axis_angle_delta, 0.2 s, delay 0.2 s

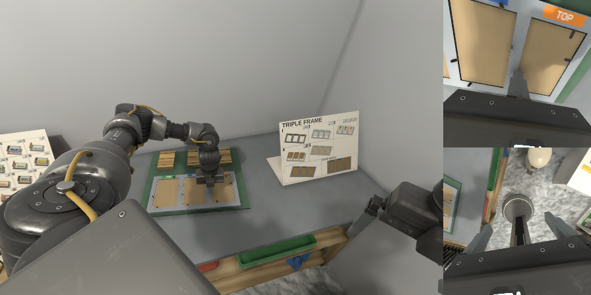R 378 -73 409, 0 0 -100, 0 -100 0, 110. L 454 427 44, 0 0 -100, 73 -68 0, 0. Head 42 41. Camera 110 56 732, 56 50 -66, 67 -74 0

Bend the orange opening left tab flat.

right position: 0.2 0.0 -0.1; rotation: -0.15 0.96 -0.25 0.1
left position: 1.2 -1.2 -1.7; rotation: -0.86 0.47 -0.20 0.2
